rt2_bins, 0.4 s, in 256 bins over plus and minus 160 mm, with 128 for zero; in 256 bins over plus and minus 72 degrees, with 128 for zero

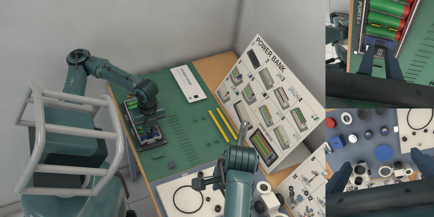R 376 -178 270, 0 0 -100, 0 100 0, 110. L 321 272 58, 0 0 -100, 100 0 0, 21. Base. Camera 85 -511 1125, 23 61 -76, 93 -36 -1

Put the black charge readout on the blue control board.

0 128 128 128 128 128 128 0 128 128 125 128 128 128 228 128 128 128
